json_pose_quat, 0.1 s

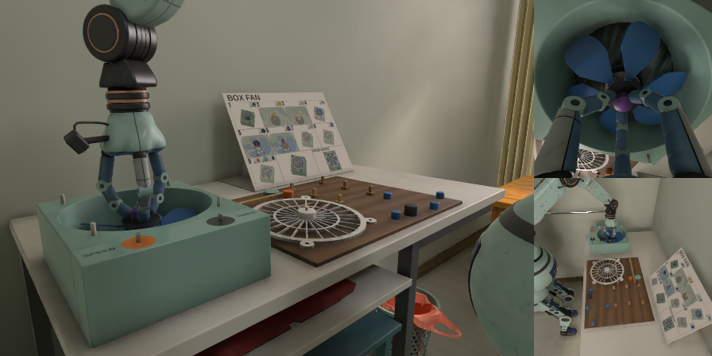R 480 288 88, -1 -1 -100, 99 -15 -1, 22, tips 0 -20 146, 16 9 146, -17 8 146. Base. Camera -65 481 255, 75 -62 -22, -64 -77 -2
{"arm": {"position": [0.480, 0.288, 0.088], "rotation": [0.000, 0.759, 0.651, -0.005], "gripper": 0.022, "thumb": [0.000, -0.020, 0.146], "index": [0.016, 0.009, 0.146], "middle": [-0.017, 0.008, 0.146]}, "base": [0.000, 0.000, 0.000]}

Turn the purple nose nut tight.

{"arm": {"position": [0.481, 0.288, 0.088], "rotation": [0.003, 0.886, 0.464, -0.004], "gripper": 0.007, "thumb": [0.000, -0.009, 0.142], "index": [0.003, 0.005, 0.140], "middle": [-0.004, 0.002, 0.139]}}
